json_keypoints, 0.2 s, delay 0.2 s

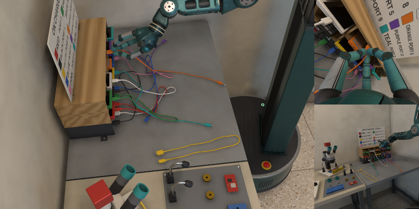R 578 172 198, 92 21 -34, 36 -81 47, 2, tips 0 -9 153, 8 5 153, -9 5 153. Base. Camera 245 1081 1058, 13 -61 -78, -99 -14 -6
{"arm": {"points": [468.3, 146.6, 238.7, 574.2, 181.1, 192.6, 582.2, 163.2, 203.0], "thumb": [0.0, -8.9, 152.8], "index": [8.1, 4.6, 153.0], "middle": [-8.7, 5.0, 153.1]}, "base": [0.0, 0.0, 0.000]}

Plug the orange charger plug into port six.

{"arm": {"points": [448.4, 141.5, 232.7, 554.5, 175.4, 187.0, 562.0, 158.8, 196.6], "thumb": [0.0, -2.2, 149.6], "index": [7.4, 3.7, 152.7], "middle": [0.9, -0.5, 147.1]}}
